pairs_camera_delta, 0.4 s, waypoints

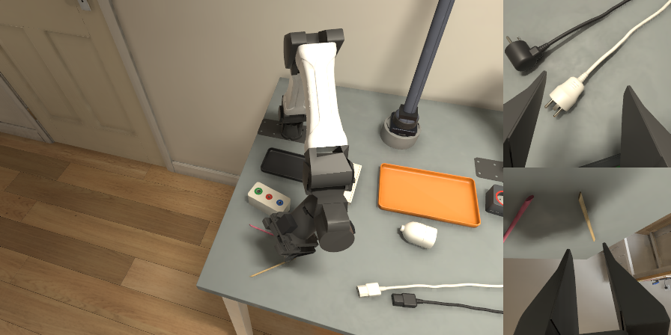R 74 183 728, -54 68 50, 38 72 -58, 30. L 652 147 637, -40 87 27, -63 -48 61, 75. Camera 744, -5 -60 -80

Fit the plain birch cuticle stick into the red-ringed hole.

R: position x=-19 y=+33 z=+22 rotation rx=+0.2 ry=+0.3 rz=-0.1 grip=+1
